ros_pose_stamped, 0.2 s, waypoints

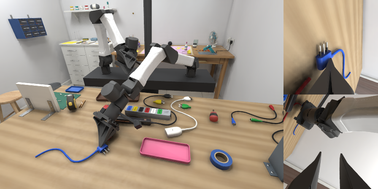R 345 -45 991, 99 -10 -7, 11 46 88, 34. L 659 -78 822, 72 -44 -53, 49 -21 84, 0. Camera 978 141 1227, -85 -17 -50, -17 98 -4
right_pose: {position: {x: 0.3449, y: -0.0453, z: 0.9910}, orientation: {x: 0.409, y: 0.608, z: 0.321, w: 0.600}}
right_gripper: {position: 0.0340}
left_pose: {position: {x: 0.6590, y: -0.0778, z: 0.8222}, orientation: {x: 0.746, y: 0.459, z: 0.221, w: 0.430}}
left_gripper: {position: 0.0000}

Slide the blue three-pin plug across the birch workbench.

right_pose: {position: {x: 0.3450, y: -0.0453, z: 0.9909}, orientation: {x: 0.409, y: 0.608, z: 0.321, w: 0.600}}
left_pose: {position: {x: 0.6504, y: -0.0706, z: 0.8225}, orientation: {x: 0.748, y: 0.467, z: 0.215, w: 0.420}}
